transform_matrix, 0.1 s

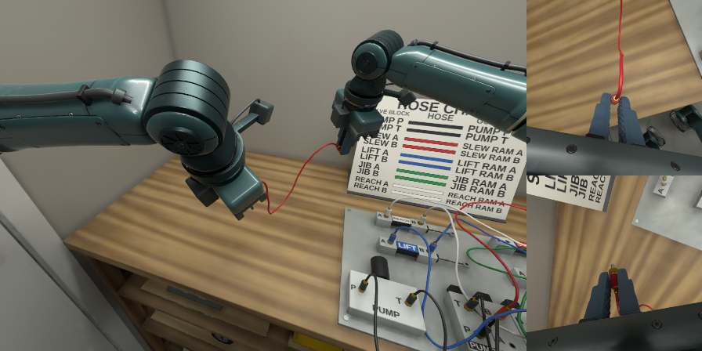R 596 -188 1098, 32 -2 -95, -92 -22 -31, 11. L 406 39 1097, 47 -11 -88, -72 -62 -31, 11. Base. Head 0 34. Camera 118 0 1343, 83 0 -56, 0 -100 0
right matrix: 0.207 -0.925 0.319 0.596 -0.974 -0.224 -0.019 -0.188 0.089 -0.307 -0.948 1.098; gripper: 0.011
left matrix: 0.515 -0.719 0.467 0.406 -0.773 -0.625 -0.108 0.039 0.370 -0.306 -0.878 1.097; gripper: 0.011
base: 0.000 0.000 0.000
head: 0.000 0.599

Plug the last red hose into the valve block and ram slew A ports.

right matrix: 0.207 -0.925 0.320 0.596 -0.974 -0.226 -0.020 -0.188 0.091 -0.307 -0.947 1.098; gripper: 0.000
left matrix: 0.514 -0.720 0.467 0.406 -0.774 -0.623 -0.108 0.040 0.369 -0.306 -0.878 1.097; gripper: 0.000
